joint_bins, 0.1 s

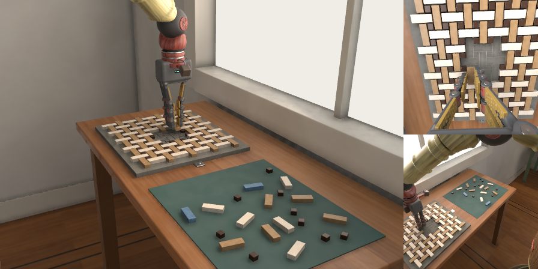R joints -7 55 19 56 0 50 -63, 786 98 46, 0 0 -100, -94 33 0, 15. Torso joints 249. Camera -22 -734 469, 69 62 -38, 67 -74 0

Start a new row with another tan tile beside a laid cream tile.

128 129 128 128 128 128 128 24 128
